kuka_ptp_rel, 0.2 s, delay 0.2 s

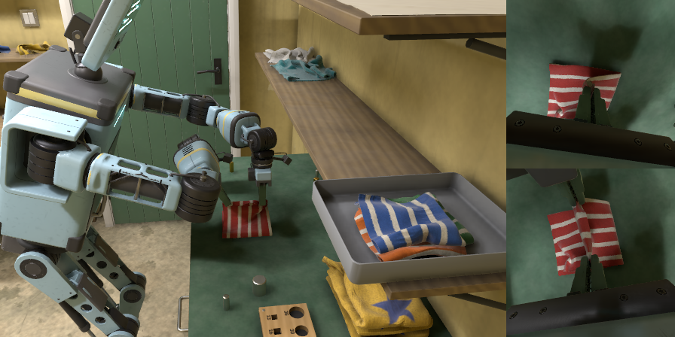R joints 93 11 -94 109 -136 101 96, 441 -2 890, 47 -12 -87, -1 -99 13, 4. L joints 95 8 -82 67 -102 82 57, 556 -3 884, 0 -14 -99, -2 -99 14, 3. Torso joints 452. Base. Camera 410 -1115 1600, 9 88 -47, 99 -10 0

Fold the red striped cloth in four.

R: PTP_REL {A1 0.00, A2 -0.35, A3 -0.01, A4 -0.54, A5 0.07, A6 -0.05, A7 -0.17}
R: GRIP(4.1)
L: PTP_REL {A1 -0.07, A2 0.19, A3 0.07, A4 -0.12, A5 0.09, A6 -0.09, A7 -0.33}
L: GRIP(4.7)
SET_base({forward -0.2, left -0.9, turn_left 0.00})
